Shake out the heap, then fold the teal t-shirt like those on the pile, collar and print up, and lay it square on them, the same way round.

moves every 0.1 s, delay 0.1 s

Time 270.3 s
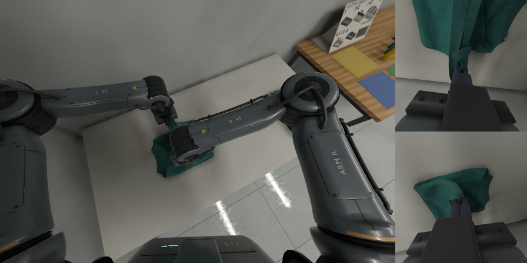C568 R480652276486599505408489461004e555557292 L460651325493599516407499462004e406552284

R497503498 L496504498
R493507496499500499500 L492508496499500500500
R488512493 L487512493498499499500
R486516492499499498500 L485516491498499499500
R486518492498499498500 L484519490498500499500
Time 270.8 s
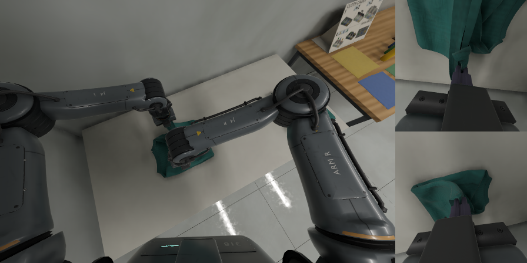C568 R477655274487599504408490461004e551559292 L457654323493599514408499462004e403554283

R487519492498499498500 L485519491498500499500
R488519493499499498500 L486519492498499499500
R488520493499500498500 L486520492498499499500
R489521494499500498500 L487521493
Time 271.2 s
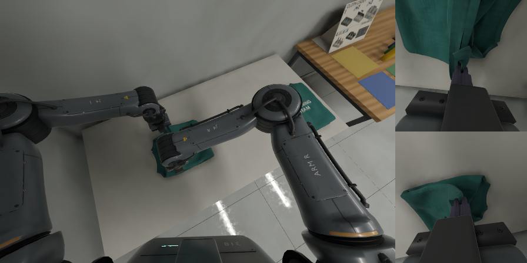C568 R471663271491600502409492460004e542565290 L450663319495599511408499461004e398558281

R490522494499500498500 L489522493498500499500
R492522495500500498500 L490522494
R493523495500500498500 L489523494499500499500
R493523495500500498500 L490523494499500499500e496510497
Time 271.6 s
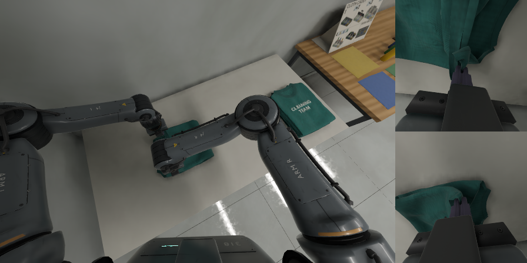C568 R467673268494600500408495460004e534571288 L445673316496600508408499461004e394564279

R493523496500500497500e486519491 L491523495498500499500e499510499
R495522497e490523491 L494521496
R496520497500500498500e492520492 L495519496499500499500
R498515498 L496514497
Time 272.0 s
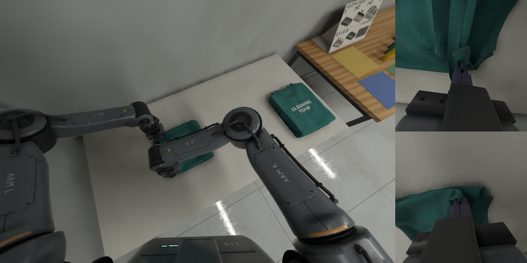C568 R464683266498600500408498460004e528580284 L441683314497600506408500461004e393569278

R498510498500500499500 L497510498
hold
R501501500 L500502500499500500500
hold
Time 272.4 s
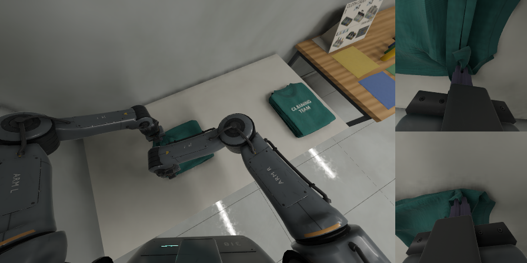C568 R463687266500600500408500460004e526583282 L440687313498600505408500461004e393571278

hold
hold
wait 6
R499500499500500499510 L499500499500499500510
R498500499500500500517 L498500499500500500518
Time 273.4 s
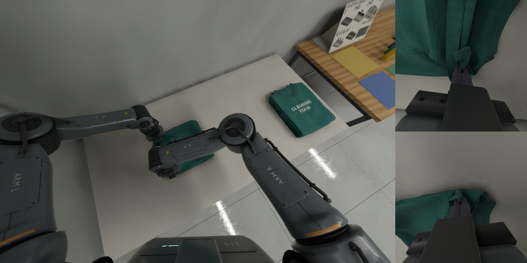C568 R463687266500600500408500460004e526583282 L440687313498600505408500461004e393571278

R497500499 L497500498500500500500
R497500499500500500523 L497499499500500500521
R496499498 L496499499
R495499497e498506497 L494499497
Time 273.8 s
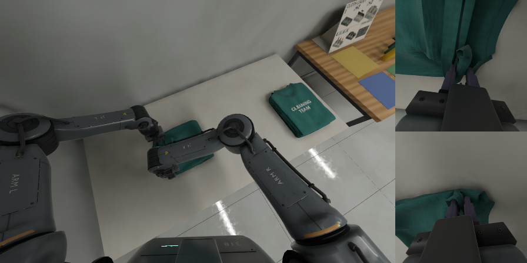C568 R462687265500600500408500460025e525583282 L439687313498600505408500460028e392571278

R492498496e496509495 L493498496
R490497495e495507495 L492497495
R490496495 L490496495
R490494495 L490493496500500500503
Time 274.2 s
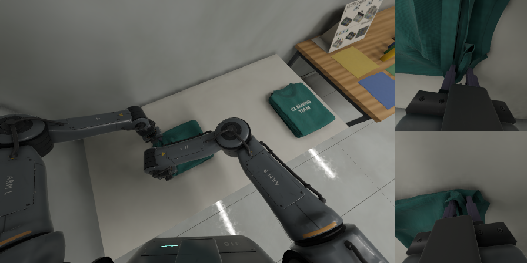C568 R459687264500600500408500460027e523586280 L436686311498600505408500460028e389570276

R492488496500500500503 L491488497
R493483497500500500504 L493483497500500500504
R496477499 L497477498
R499473500500500500506 L500473500500500500506
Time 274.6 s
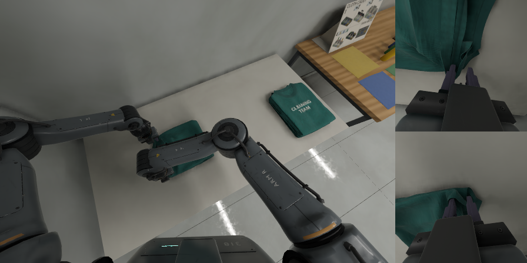C568 R455682262500600500408500460027e520584279 L432681309498600505408500460028e385567273

R503474502 L503474501
R505478502e503483506 L505478502e501486501
R504487502e501486504 L504487502
R501496501
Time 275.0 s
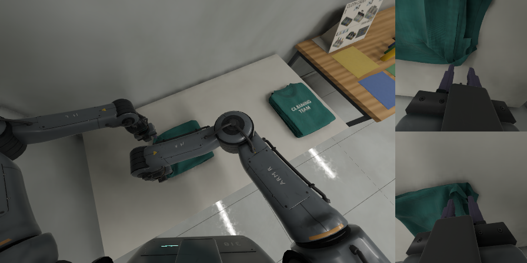C568 R456671262500600500408500460033e522578282 L433670310498600505408500460034e383561272

hold
hold
hold
hold
hold
